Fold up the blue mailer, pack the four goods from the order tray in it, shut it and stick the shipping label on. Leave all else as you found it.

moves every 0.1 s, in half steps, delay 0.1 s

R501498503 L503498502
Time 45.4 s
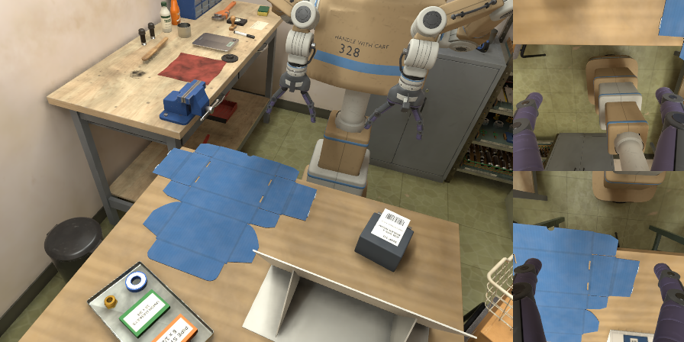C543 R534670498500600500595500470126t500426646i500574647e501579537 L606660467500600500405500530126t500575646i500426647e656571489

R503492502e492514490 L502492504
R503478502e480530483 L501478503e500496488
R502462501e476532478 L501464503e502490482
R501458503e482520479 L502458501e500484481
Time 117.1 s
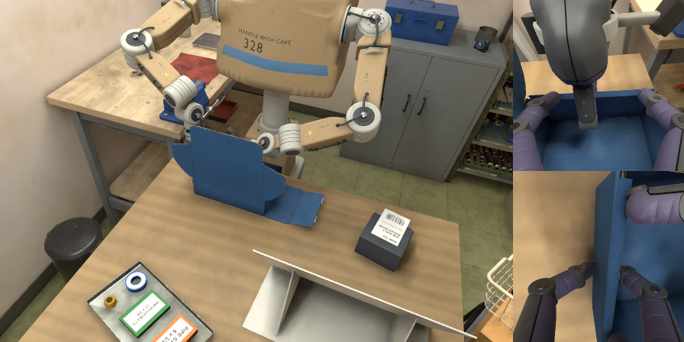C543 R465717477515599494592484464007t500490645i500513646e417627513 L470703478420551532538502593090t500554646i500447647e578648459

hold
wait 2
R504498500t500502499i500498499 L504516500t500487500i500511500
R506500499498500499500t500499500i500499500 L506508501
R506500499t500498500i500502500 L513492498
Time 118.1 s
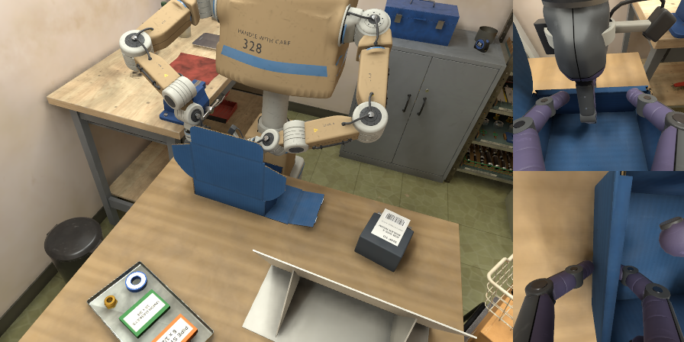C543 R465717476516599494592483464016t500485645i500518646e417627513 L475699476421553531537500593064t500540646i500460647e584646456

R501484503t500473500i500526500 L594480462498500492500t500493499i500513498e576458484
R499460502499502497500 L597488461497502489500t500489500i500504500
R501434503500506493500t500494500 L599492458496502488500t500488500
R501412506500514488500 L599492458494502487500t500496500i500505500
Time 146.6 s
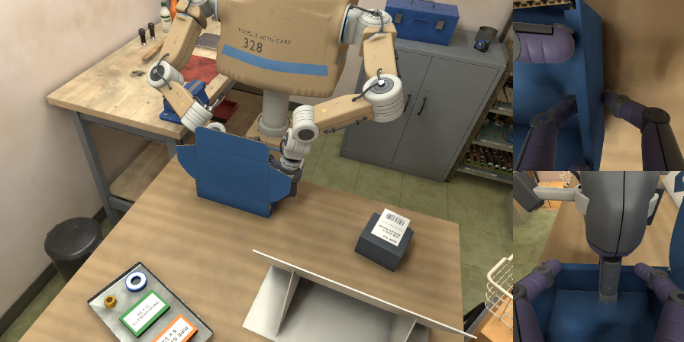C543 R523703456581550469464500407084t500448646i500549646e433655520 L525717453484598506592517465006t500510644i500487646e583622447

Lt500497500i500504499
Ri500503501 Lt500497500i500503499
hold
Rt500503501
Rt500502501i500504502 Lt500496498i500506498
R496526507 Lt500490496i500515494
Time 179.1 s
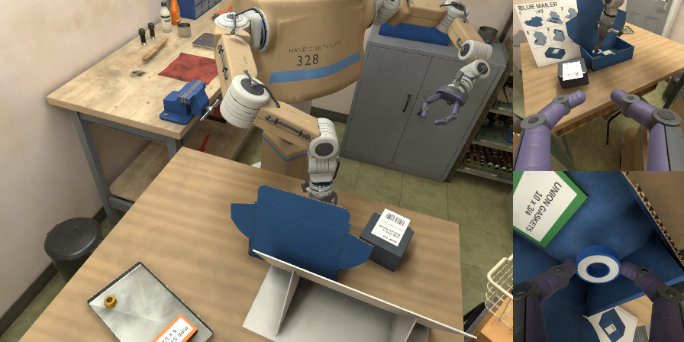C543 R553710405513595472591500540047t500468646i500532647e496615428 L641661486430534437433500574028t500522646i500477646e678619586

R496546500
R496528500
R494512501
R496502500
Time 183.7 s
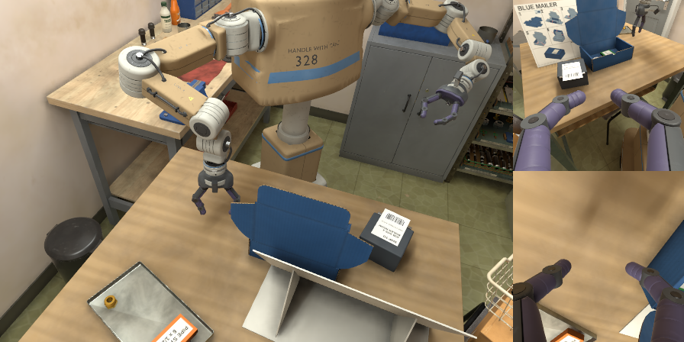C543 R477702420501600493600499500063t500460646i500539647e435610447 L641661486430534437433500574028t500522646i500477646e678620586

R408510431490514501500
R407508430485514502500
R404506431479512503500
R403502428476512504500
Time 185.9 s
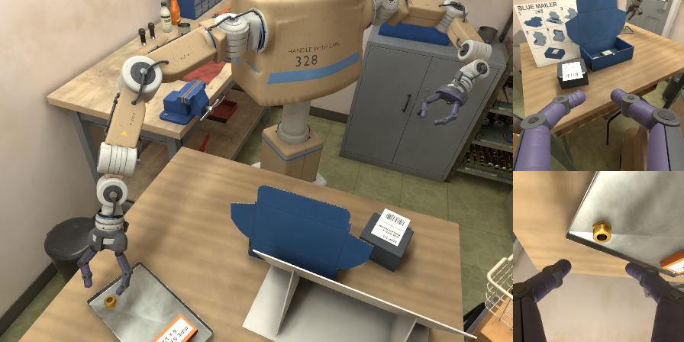C543 R417705364488584447597500478063t500460646i500539647e434615448 L641661486430534437433500574028t500522646i500477646e678620586

R503496502
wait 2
Rt500501500i500499500
R501500503t500507500i500493500
R502506504t500504499i500494499
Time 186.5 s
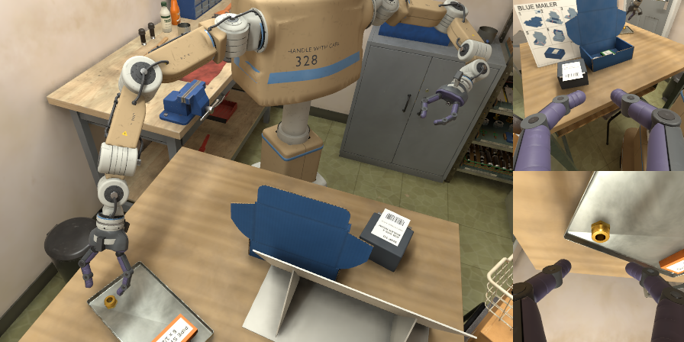C543 R417705364488584447597500478063t500460646i500539647e435615448 L641661486430534437433500574028t500522646i500477646e678620586

R502516504t500504500i500496500
R501524506t500505500i500495500
R501530506i500495500
R500530504t500505500i500495500
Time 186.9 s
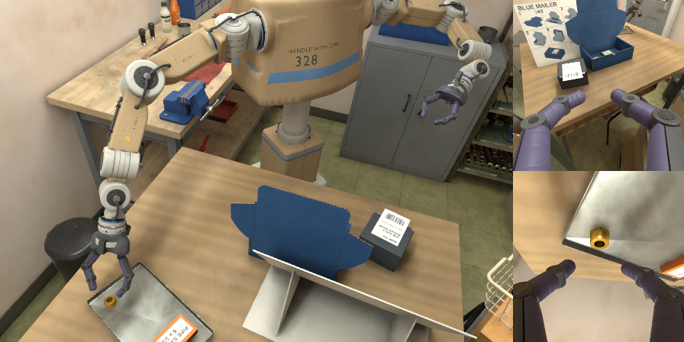C543 R418708364488584447597500478053t500465646i500534646e436618447 L641661486430534437433500574028t500522646i500477646e678620586

R502532504t500505499i500493499
R502530504t500501500i500499500
R501522503
R501512503
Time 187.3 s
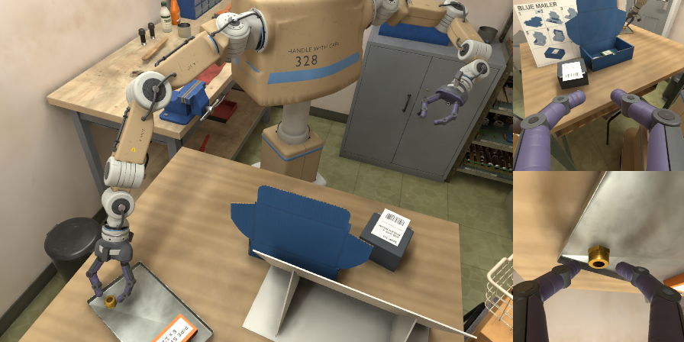C543 R418717365488584447598500478039t500472646i500527646e440623445 L641661486430534437433500574028t500522646i500477646e678620586

R501504503i500501500
hold
hold
hold
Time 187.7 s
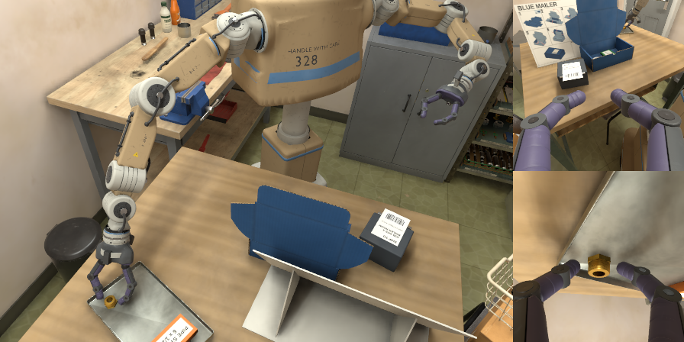C543 R418719365488584447597500478042t500471646i500529646e441625445 L641661486430534437433500574028t500522646i500477646e678620586

Rt500505500i500496500
hold
Rt500505500i500496500
Rt500505500i500496500
Rt500505500i500496500
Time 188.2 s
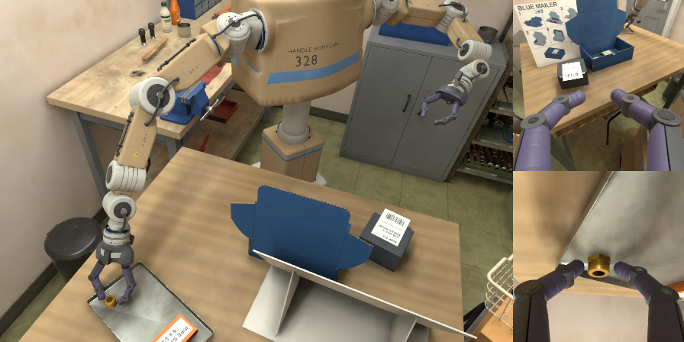C543 R418719365488584447597500478033t500476646i500525646e441625445 L641661486430534437433500574028t500522646i500477646e678620586

Rt500505500i500496500
Rt500505500i500496500
Rt500505500i500496500
Rt500505500i500496500
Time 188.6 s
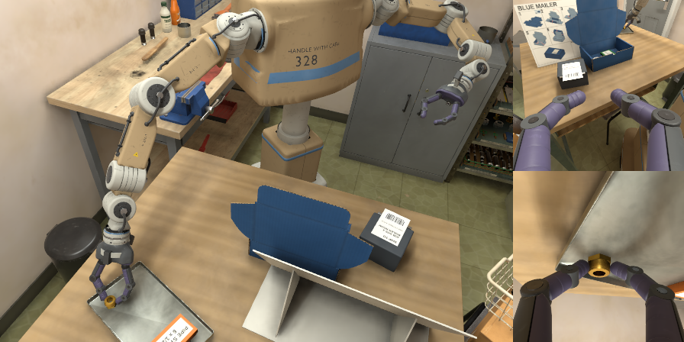C543 R418719365488584447597500478023t500482646i500521646e441625445 L641661486430534437433500574028t500522646i500477646e678620586

Rt500502499i500497499
Rt500506497i500489496
R501496503t500511495i500482493
Rt500513495i500481493
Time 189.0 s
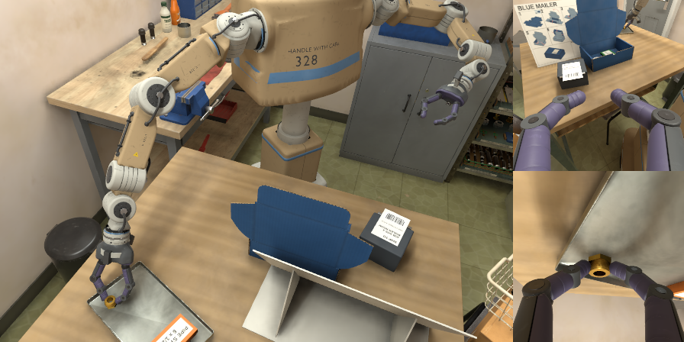C543 R418719365488584447597500478020t500484646i500520646e441625445 L641661486430534437433500574028t500522646i500477646e678620586

R501494503
R501490503t500506498i500493498
R501488503t500506498i500493498
R500488504t500497504i500505505
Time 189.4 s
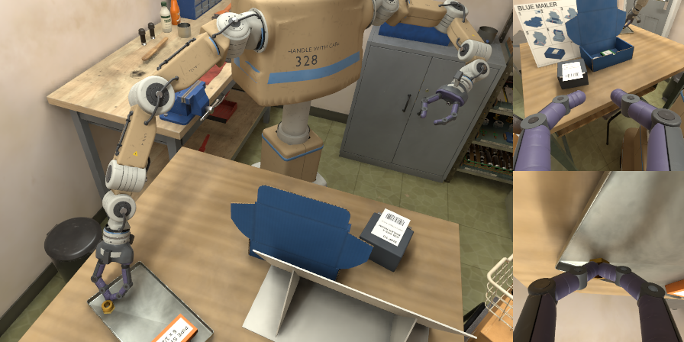C543 R418718364488584447597500478000t500493642i500506642e441625445 L641661486430534437433500574028t500522646i500477646e678620586

R501490503t500498504i500504505
Rt500499503i500502504
R501496503t500504500i500498501
R501496503t500504500i500495500
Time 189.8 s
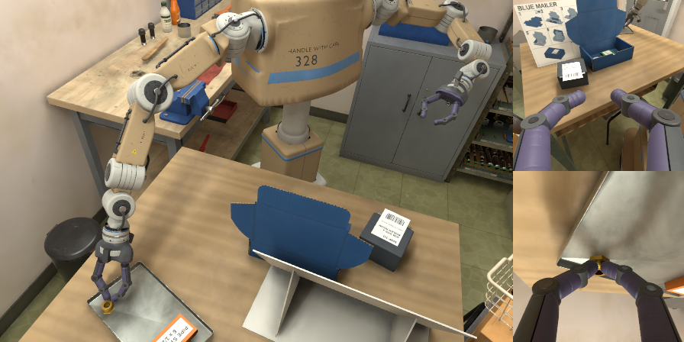C543 R418717364488584447597500478002t500491646i500510647e440623445 L641661486430534437433500574028t500522646i500477646e678620586

Rt500492500i500506500
Rt500483500i500519500
Rt500478500i500520500
hold
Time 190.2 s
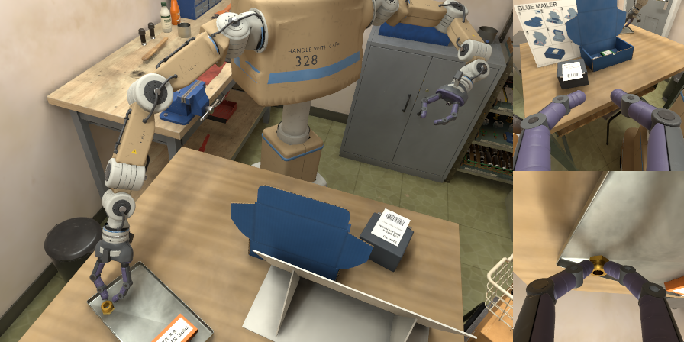C543 R418717364488584447597500478019t500482646i500518647e440623445 L641661486430534437433500574028t500522646i500477646e678620586

hold
hold
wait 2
R501494503
hold
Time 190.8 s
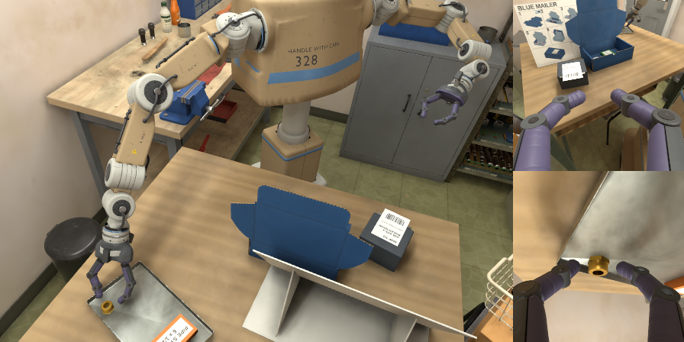C543 R418717364488584447597500478042t500471646i500529647e440623445 L641661486430534437433500574028t500522646i500477646e678620586

hold
R501494503
hold
R501494506
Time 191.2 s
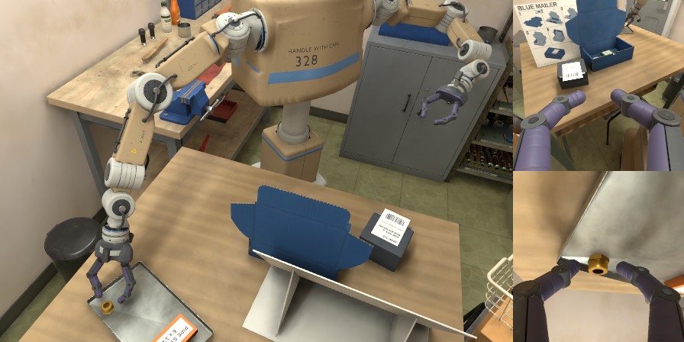C543 R418717364488584447597500478042t500471646i500529647e440623445 L641661486430534437433500574028t500522646i500477646e678620586

R501494506
hold
R499494502
hold
R501494503
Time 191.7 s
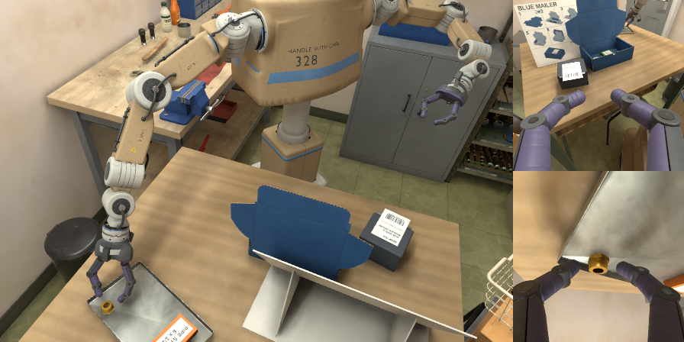C543 R418716365488584447597500478042t500471646i500529647e439622445 L641661486430534437433500574028t500522646i500477646e678620586

hold
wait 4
R498494503
hold
R500496504
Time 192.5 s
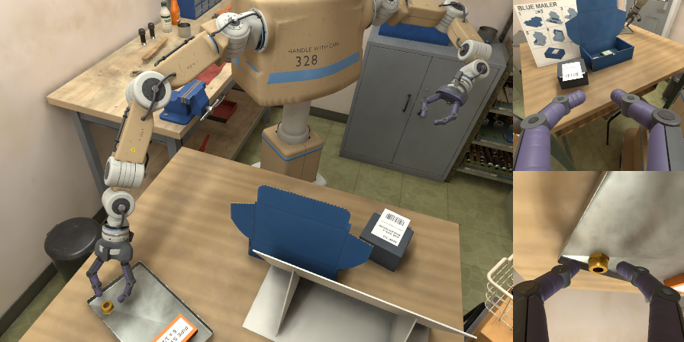C543 R418716365488584447597500478042t500471646i500529647e439622445 L641661486430534437433500574028t500522646i500477646e678620586

hold
hold
R501500498499504502500
R500502493497508501500
R498506487497514501500
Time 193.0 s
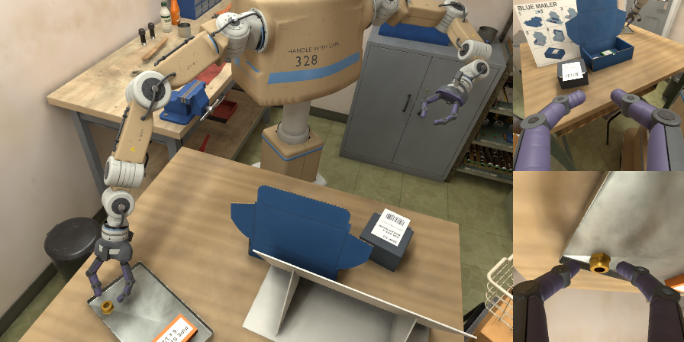C543 R417716365488584447597500477042t500471646i500529647e439622445 L641661486430534437433500574028t500522646i500477646e678620586

R500510486497516501500
R498508487496514502500
R498506492496512502500
hold
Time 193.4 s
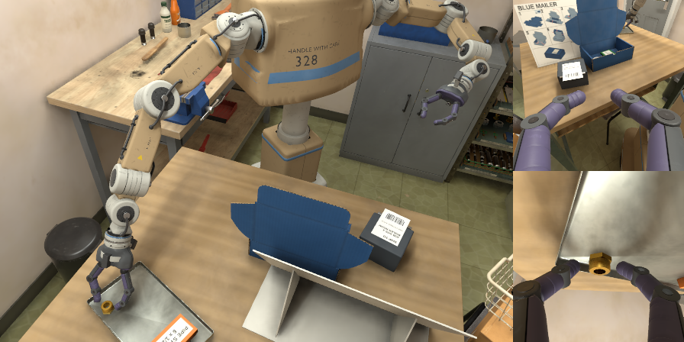C543 R417718362482583447595500468042t500471646i500529647e444627443 L641661485430534437433500574028t500522646i500477646e678620586

hold
hold
hold
Rt500506499i500494499
hold
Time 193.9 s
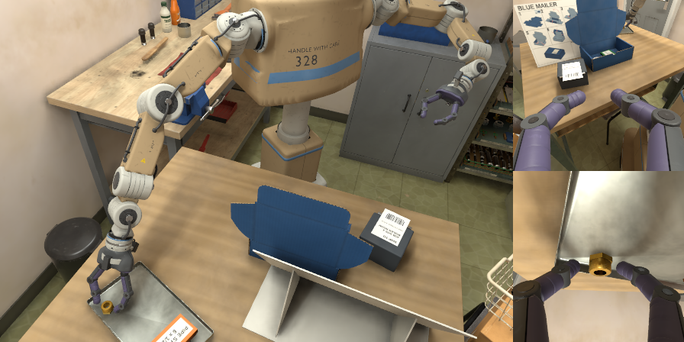C543 R417719361479582446593500464041t500471646i500529647e446628442 L641661486430534437433500574028t500522646i500477646e678620586

Rt500506500i500494500
Rt500504500i500495500
Rt500504500i500495500
Rt500505500i500495500
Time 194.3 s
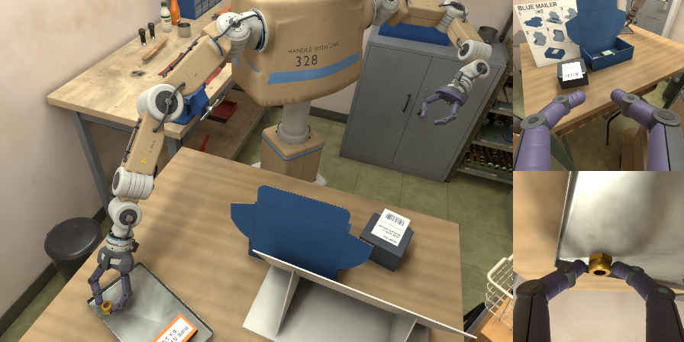C543 R417719361479582446593500464028t500478646i500522647e446628442 L641661486430534437433500574028t500522646i500477646e678620586

Rt500505500i500495500
Rt500505500i500498500
Rt500504498i500493497
Rt500508496i500485494
Rt500512495i500479491
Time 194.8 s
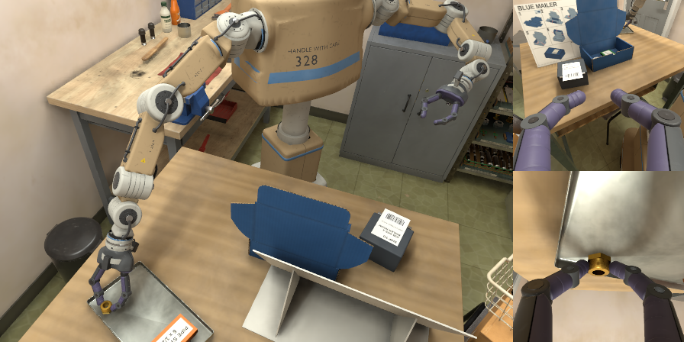C543 R417719361479582446593500464022t500482646i500520647e446628442 L641661486430534437433500574028t500522646i500477646e678620586

Ri500481492
hold
R501494503i500482493
R501490503
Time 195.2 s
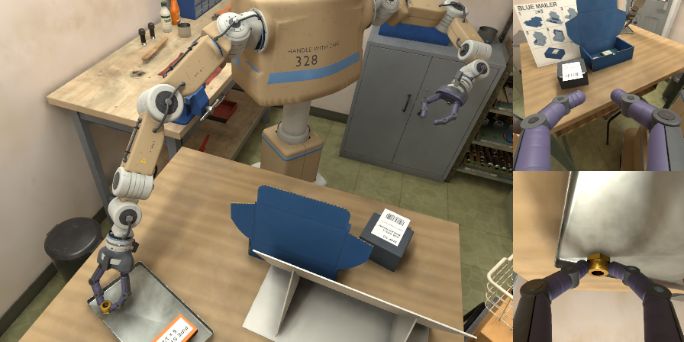C543 R417719361479582446593500464019t500482646i500517646e446628442 L641661486430534437433500574028t500522646i500477646e678620586

R501488503
R500480504
R501468506
R504452509
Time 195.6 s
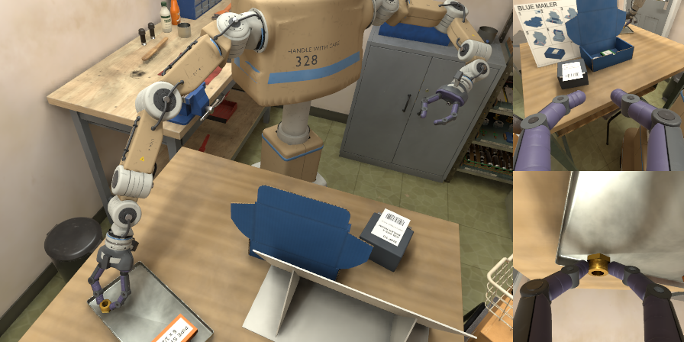C543 R417717361479582446593500464019t500482646i500517646e444626442 L641661486430534437433500574028t500522646i500477646e678620586

R504440509
R504444509
R504458509
R503474507
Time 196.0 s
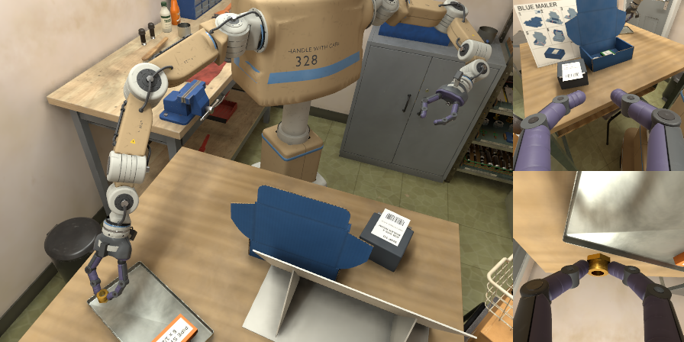C543 R417707362479582446593500464019t500482646i500517646e437617446 L640661486430534437433500574028t500522646i500477646e678620586

hold
hold
hold
hold
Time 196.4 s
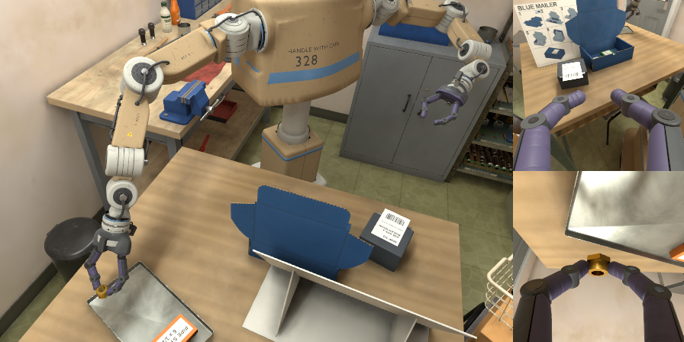C543 R417704362479582446593500464019t500482646i500517646e436616447 L641661485430534437433500574028t500522646i500477646e678620586

R510494511503498499500
R522494521506496499500
R541496537511492497500
R560496551518488494500
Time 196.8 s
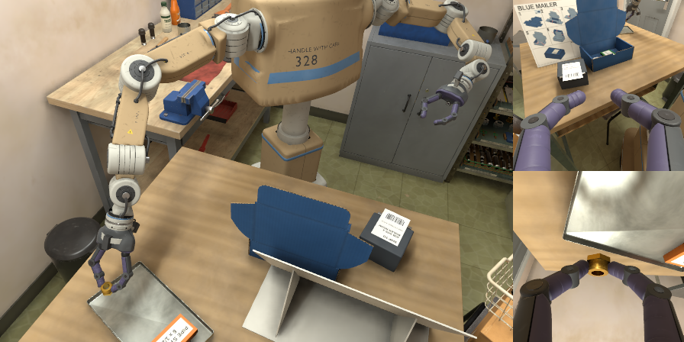C543 R420704364480583448594501466019t500482646i500517646e434615448 L640661485430534437433500574028t500522646i500477646e678620586

R574496563520486494500
R583496571523486493500
R587498575526484492500
R587496575528482494500
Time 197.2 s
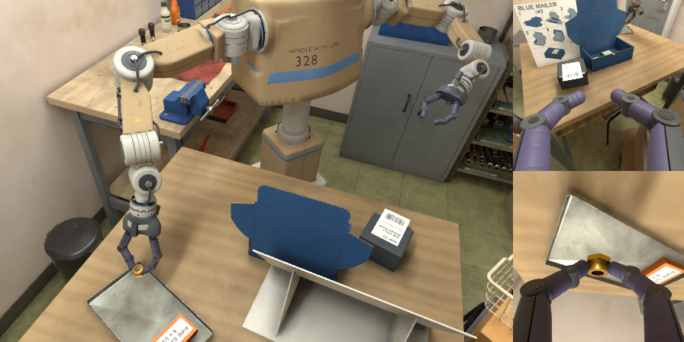C543 R437704379489591460597501476019t500482646i500517646e431612452 L641661486430534437433500574028t500522646i500477646e678620586

R587496575526482495500
R586496577526482495500
R586494582526480495500
R584492585525478497500e517490480 Le501502498
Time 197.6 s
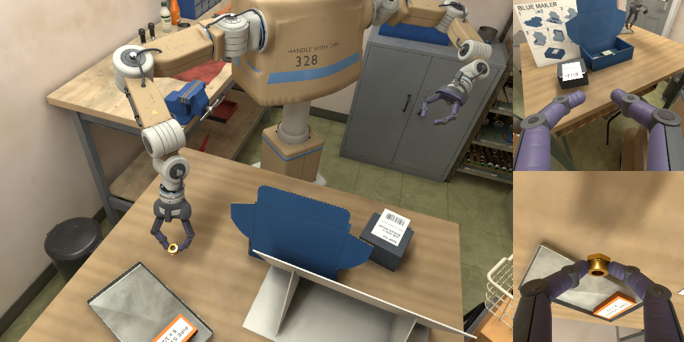C543 R456704395497597477599501490019t500482646i500517646e431611452 L641661486430534437433500574028t500522646i500477646e678620586

R582490584523476498500
R583486582519476500500
R584484580514476500500
R587480575507474500500
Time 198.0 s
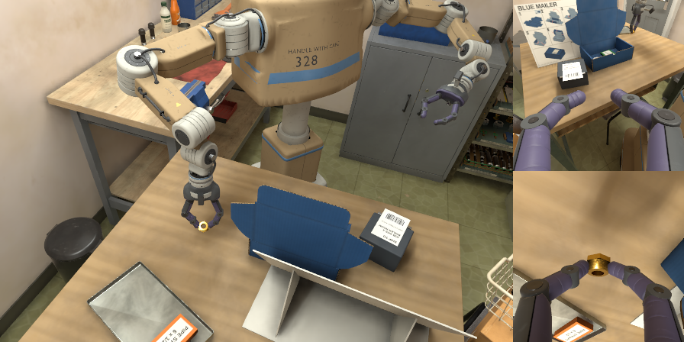C543 R471702410500599489600501505019t500482646i500517646e434610448 L641661486430534437433500574028t500522646i500477646e678620586

R590476560499474497500
R594472542492474497500
R597474515484476495500
R601478489479480492500
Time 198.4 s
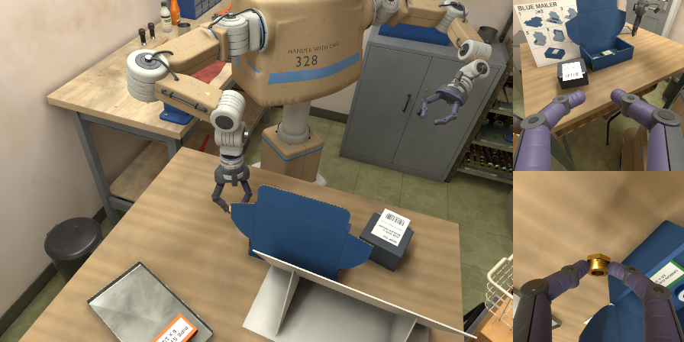C543 R491698422503599488597500524019t500482646i500517646e441609442 L641661486430534437433500574028t500522646i500477646e678620586

R601488471477486491500
R599494458477492491500e579498460
R595500449477498491500e582498463
R594502443477500491500e581508472
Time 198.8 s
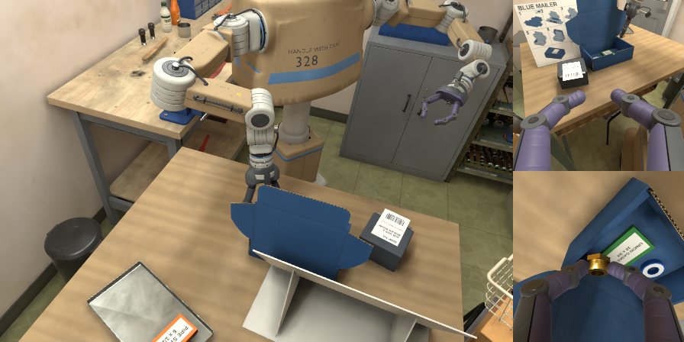C543 R513695416510596473594500534019t500482646i500517646e457608433 L641661486430534437433500574028t500522646i500477646e678620586

R595504441479500492500t500513495
R596506440479500492500
R590510443479500492500
R584520448479500492500
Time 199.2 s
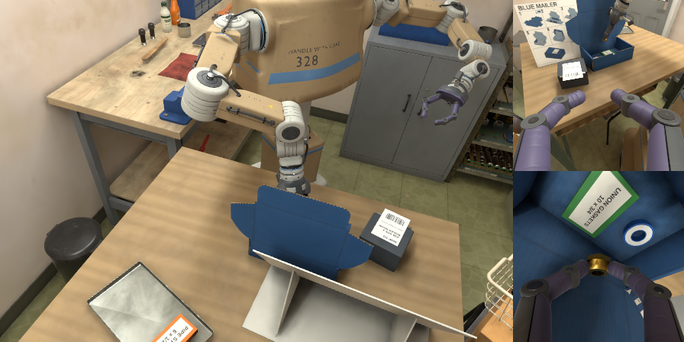C543 R534697403515590459594500534019t500482646i500517646e475611427 L641661486430534437433500574028t500522646i500477646e678620586

R567538459481500493500
R547556470485500493500e548542506
R527568484489500495500e535544508
R509570494
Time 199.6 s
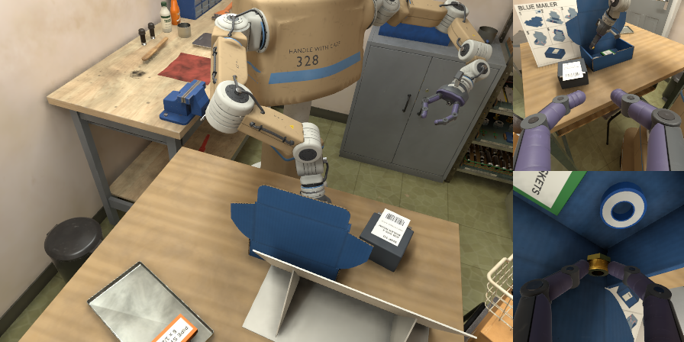C543 R550707393519583448594500534019t500482646i500517646e488618427 L641661486430534437433500574028t500522646i500477646e678619586

R499560497497500498500
R496538500
R494522501
R496510500
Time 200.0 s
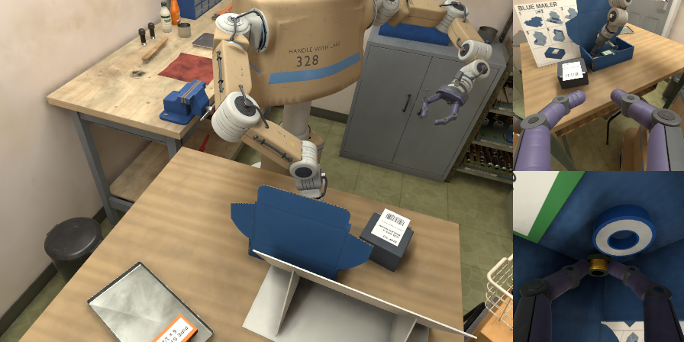C543 R551718393519582446594500534019t500482646i500517646e492626429 L641661486430534437433500574028t500522646i500477646e678619586

hold
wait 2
R497498501
Rt500510496i500487495
Rt500503499i500495499
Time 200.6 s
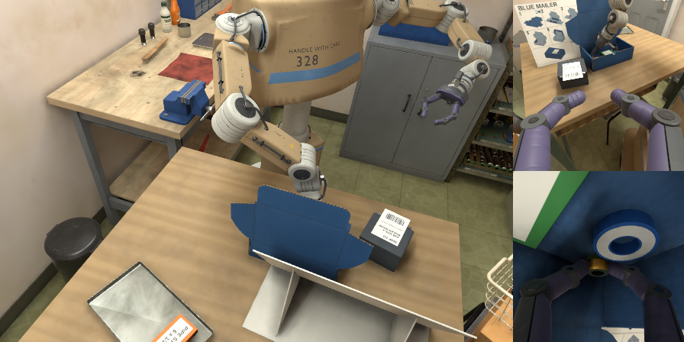C543 R551719392519582446594500534019t500482646i500517646e492627429 L641661486430534437433500574028t500522646i500477646e678619586

Rt500499500i500501500
Rt500497500i500503500
Rt500495500i500505500
Rt500483500i500517500
